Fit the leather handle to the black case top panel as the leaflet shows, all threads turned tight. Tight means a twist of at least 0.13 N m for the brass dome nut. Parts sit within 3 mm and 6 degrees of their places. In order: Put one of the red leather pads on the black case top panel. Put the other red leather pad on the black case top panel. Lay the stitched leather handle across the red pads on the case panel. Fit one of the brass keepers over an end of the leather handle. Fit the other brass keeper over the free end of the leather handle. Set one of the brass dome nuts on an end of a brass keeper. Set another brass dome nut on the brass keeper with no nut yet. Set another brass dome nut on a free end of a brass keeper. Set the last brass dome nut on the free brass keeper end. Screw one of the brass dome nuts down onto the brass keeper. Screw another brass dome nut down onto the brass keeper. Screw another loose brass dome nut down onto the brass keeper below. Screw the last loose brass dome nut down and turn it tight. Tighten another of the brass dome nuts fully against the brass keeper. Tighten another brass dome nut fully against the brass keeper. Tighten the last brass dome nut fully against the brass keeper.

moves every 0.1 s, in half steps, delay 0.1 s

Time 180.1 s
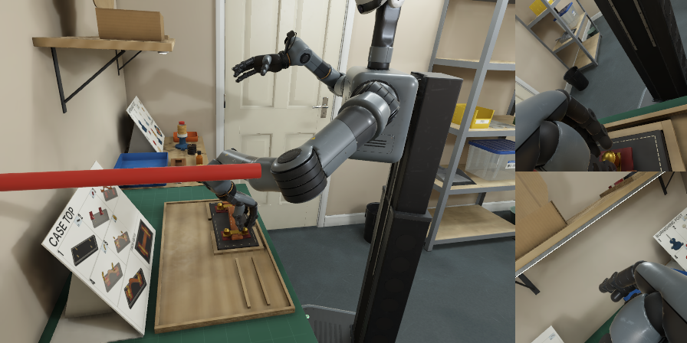C522 R495528545450540423417506556096t517487622i529606623m506607625r482607621e597544626 L496640475500600500422500438011t517466623i525439625m506439624r487460567e524561397

L500506500500530500500i500505500m500505500
L500502500500552500500t500502500i500499500m500505500
L499504501500578500500t500498500i500501500m500501500
L499504501500596500500t501492498i500504499m500502499r500500499
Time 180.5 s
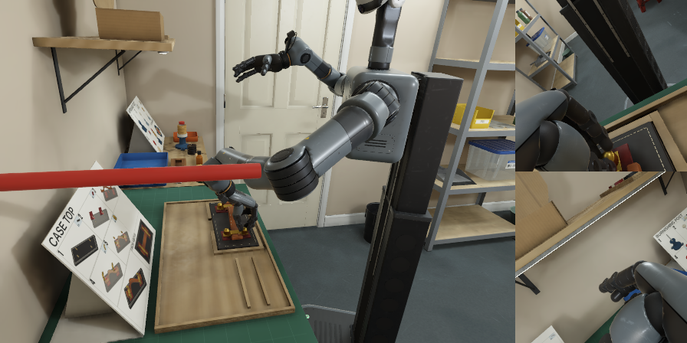C522 R495528545450540423417506556096t517487622i529606623m506607625r482607621e597544626 L496641475500600500404500472009t517466624i525440625m506443625r487460567e519563404

L497502500499604499500t501490497i500506498r500500497e459498562
L499502501499606499500t500492497
L499502501499606499500t500493498r500500497e467488554
L499502501500606500500e462466550
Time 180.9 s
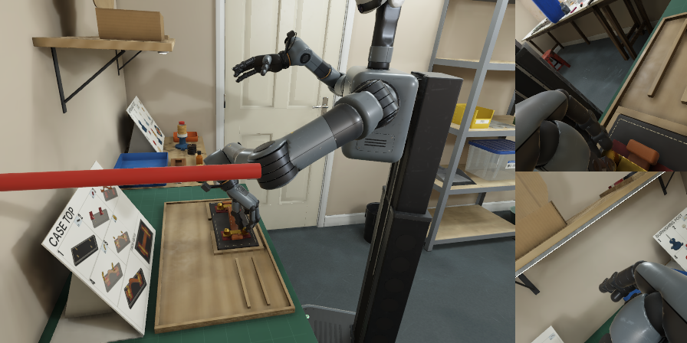C522 R495528545450540423417506556096t517487622i529606623m506607625r482607621e597543626 L496641475500600500412500548006t517464623i525440625m506443625r487460564e511562417

L500502500500606500500m500502499e461448545
L499502499500602500500e463440542
L499502499500586500500
L499500499500564500500e485468519
